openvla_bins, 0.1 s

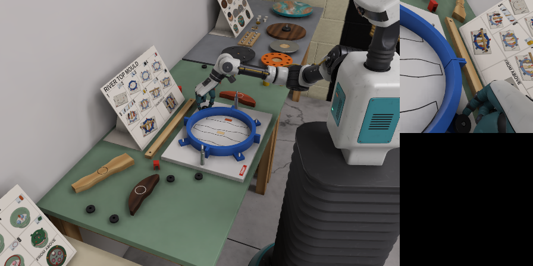R 23 -118 1647, 1 79 61, -92 24 -30, 18, tips 14 24 125, 15 69 126, 6 45 70, -10 42 62, -21 41 56. Base. Camera 970, -1 -79 -61

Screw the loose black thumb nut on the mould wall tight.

128 128 128 128 128 128 40 123 130 128 132 126 128 128 128 128 128 128 128 128 128 128 128 128 128
